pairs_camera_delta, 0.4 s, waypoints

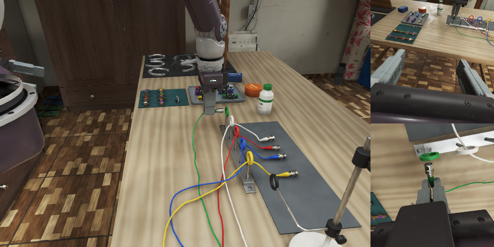R 69 -42 742, 3 85 53, 11 53 -84, 8. L -406 -118 699, 92 13 37, 23 59 -78, 94. Camera 423, -1 -86 -51

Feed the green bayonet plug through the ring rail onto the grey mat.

R: position x=+2 y=+4 z=-3 rotation rx=-1.1 ry=+0.0 rz=+0.6 grip=-8 | L: position x=+0 y=+0 z=+0 rotation rx=+0.1 ry=+0.0 rz=+0.0
